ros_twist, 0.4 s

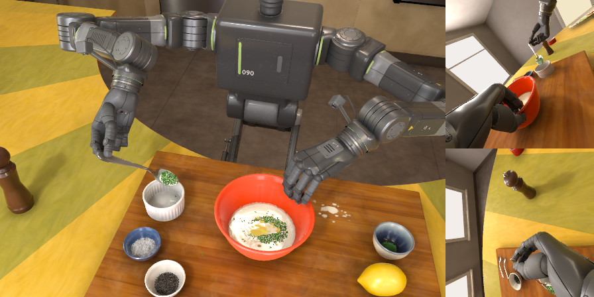R 594 -228 204, 90 39 -20, 9 -60 -79, 0, tips 15 41 124, 24 52 124, 6 52 125, -10 43 56, -22 42 51. L 525 138 122, 23 -29 -93, -58 73 -37, 0, tips 15 -41 124, 21 -55 125, 4 -52 125, -13 -49 121, -27 -52 109. Camera 1064 116 720, -71 -17 -68, -24 97 1

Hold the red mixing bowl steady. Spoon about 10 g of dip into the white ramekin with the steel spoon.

right_twist: {linear: {x: -0.030, y: 0.081, z: 0.034}, angular: {x: -0.67, y: -0.26, z: 0.01}}
right_gripper: {position: 0.000}
right_thumb: {thumb_x: 0.000, thumb_y: 0.000, thumb_z: 0.000}
right_index: {index_x: 0.000, index_y: 0.004, index_z: 0.004}
right_middle: {middle_x: 0.000, middle_y: 0.000, middle_z: 0.000}
right_ring: {ring_x: 0.000, ring_y: 0.000, ring_z: 0.000}
right_little: {little_x: 0.000, little_y: 0.000, little_z: 0.000}
left_twist: {linear: {x: 0.000, y: 0.000, z: 0.000}, angular: {x: 0.00, y: 0.00, z: 0.00}}
left_gripper: {position: 0.000}
left_thumb: {thumb_x: 0.001, thumb_y: 0.004, thumb_z: 0.007}
left_index: {index_x: 0.000, index_y: 0.000, index_z: 0.000}
left_middle: {middle_x: -0.001, middle_y: 0.000, middle_z: 0.002}
left_ring: {ring_x: 0.000, ring_y: 0.002, ring_z: 0.000}
left_little: {little_x: 0.001, little_y: 0.002, little_z: -0.002}
